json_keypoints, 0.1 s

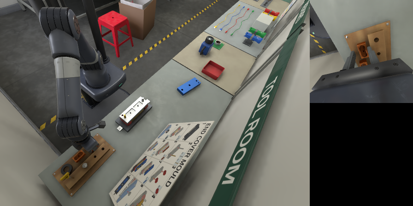R 418 -316 34, 0 0 -100, 100 -1 0, 38. Base. Camera 711 -314 721, -26 46 -85, 78 62 9
{"arm": {"points": [418.2, -316.2, 154.0, 389.2, -315.8, 33.9, 447.6, -316.1, 34.0]}, "base": [0.0, 0.0, 0.000]}

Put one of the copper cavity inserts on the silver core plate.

{"arm": {"points": [415.8, -315.9, 151.5, 386.7, -315.4, 31.5, 444.8, -315.8, 31.5]}, "base": [0.0, -0.2, 0.000]}
